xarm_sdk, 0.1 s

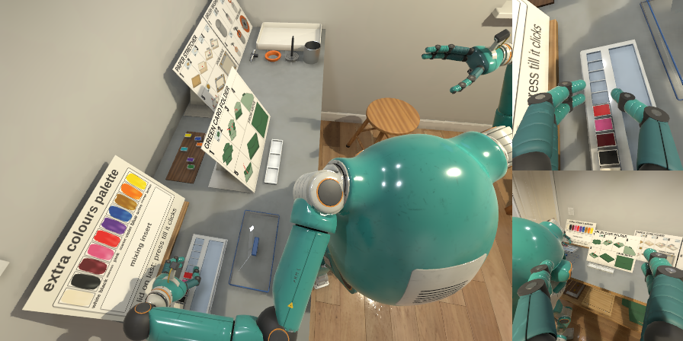R 292 -199 388, 3 99 -11, 99 -1 12, 126, tips 0 -75 146, 12 74 147, -12 74 147. L -12 646 57, 60 -22 -77, -52 -84 -17, 36, tips 0 28 146, 12 -25 146, -12 -26 147. Base. Camera -211 409 847, 54 -5 -84, -19 -98 -7
right.set_servo_cartesian([292.4, -198.6, 388.4, 132.0, -80.6, 136.8])
right.set_gripper_position(850)
right.move_thumb(0.0, -74.9, 145.6)
right.move_index(11.5, 73.6, 146.7)
right.move_middle(-11.5, 73.6, 146.7)
left.set_servo_cartesian([-12.2, 646.2, 57.3, -167.7, -37.9, -39.4])
left.set_gripper_position(246)
left.move_thumb(0.0, 28.2, 145.6)
left.move_index(11.5, -24.8, 146.5)
left.move_middle(-11.5, -26.0, 146.8)
base.move(0.0, 0.0, 0.0)

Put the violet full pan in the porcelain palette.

right.set_servo_cartesian([292.5, -198.5, 388.3, 132.0, -80.6, 136.7])
left.set_servo_cartesian([25.8, 637.0, 74.5, -168.0, -37.4, -39.2])
left.set_gripper_position(250)
left.move_thumb(0.0, 28.2, 145.1)
left.move_index(11.5, -26.1, 146.4)
base.move(0.0, -0.1, 0.0)
